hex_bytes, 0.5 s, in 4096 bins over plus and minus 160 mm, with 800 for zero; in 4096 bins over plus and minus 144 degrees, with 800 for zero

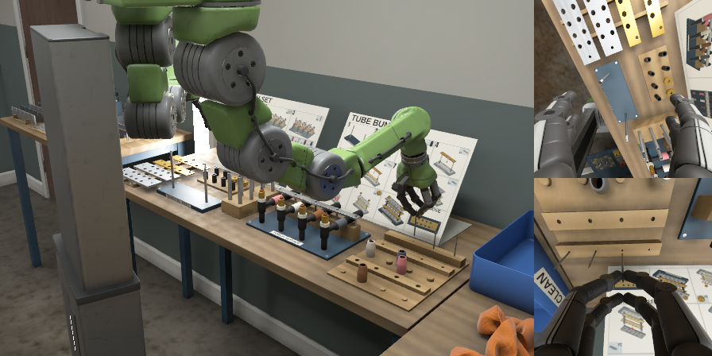R 388 563 1264, 24 94 24, -71 0 71, 0, tips 18 -8 147, 18 8 147, -18 7 146, -18 -7 146. L -257 460 1661, 0 100 0, 92 0 40, 126, tips 18 74 147, 18 -74 147, -18 -74 147, -18 74 147. Base. Camera 1529, 0 35 93, 100 0 0

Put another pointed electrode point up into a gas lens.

73485C52C800800800FFF800800800800800800800800800800800800800800800800800800000800800800800800800800800800800800800800800800
